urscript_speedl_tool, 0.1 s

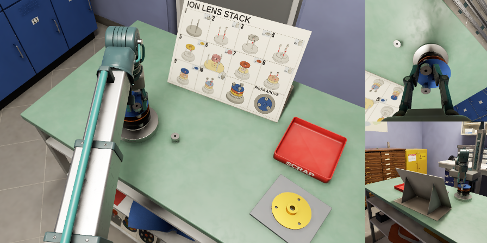R -156 703 622, 0 100 0, -99 0 -12, 34. Camera 845, -2 78 62, 100 3 0

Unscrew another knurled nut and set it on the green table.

speedl(in_tool([0.000, 0.000, 0.000, 0.00, 0.00, 0.00]), a=5)
rq_move(200)
